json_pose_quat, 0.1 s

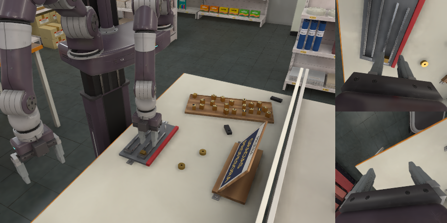R 293 -522 173, -1 1 -100, 0 100 1, 94. L 334 -157 65, 0 0 -100, 92 40 0, 38. Base. Camera 945 -686 751, -57 59 -57, 73 69 -2
{"right": {"position": [0.293, -0.522, 0.173], "rotation": [0.003, 0.000, -1.000, -0.004], "gripper": 0.094}, "left": {"position": [0.334, -0.157, 0.065], "rotation": [0.001, -0.548, -0.836, -0.002], "gripper": 0.038}, "base": [0.000, 0.000, 0.000]}

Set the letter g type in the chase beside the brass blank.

{"right": {"position": [0.294, -0.521, 0.173], "rotation": [0.003, 0.000, -1.000, -0.003]}, "left": {"position": [0.343, -0.105, 0.065], "rotation": [0.002, -0.418, -0.908, -0.002], "gripper": 0.051}}
